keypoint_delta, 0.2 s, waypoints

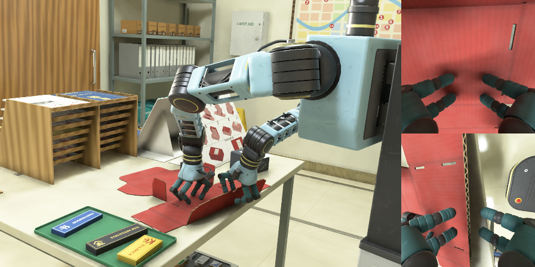R 128 488 1170, -25 93 25, 67 35 -65, 35, tips 19 -25 110, 19 26 111, -19 25 110, -19 -25 110. L -7 517 1196, 0 100 0, -70 0 -72, 40, tips 19 28 112, 19 -28 112, -19 -28 112, -19 27 111. Base. Camera 516, 1 23 97, 100 -5 0

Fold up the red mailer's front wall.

R501506503492494501486495510t500503499i500498498m500497499r500503499 L491477500496500494500501503t500503501i500495502m500498500r500501500 B500500500
